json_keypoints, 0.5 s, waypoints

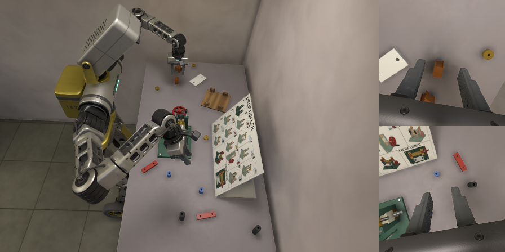R 427 -321 324, 41 -11 -90, -8 -99 9, 29. L 362 336 142, 0 -1 -100, -100 -1 0, 49. Base. Camera 393 -799 1166, 4 59 -80, 100 2 6
{"right": {"points": [377.7, -307.9, 432.7, 428.9, -296.9, 322.0, 425.1, -345.4, 326.2]}, "left": {"points": [362.6, 336.8, 262.3, 327.5, 335.3, 142.4, 396.6, 336.2, 142.1]}, "base": [0.0, 0.0, 0.000]}

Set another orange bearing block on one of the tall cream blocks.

{"right": {"points": [377.7, -307.9, 432.6, 429.0, -297.0, 321.9, 425.2, -345.5, 326.1]}, "left": {"points": [356.8, 394.3, 206.5, 321.7, 393.4, 86.7, 390.8, 394.3, 86.4]}}
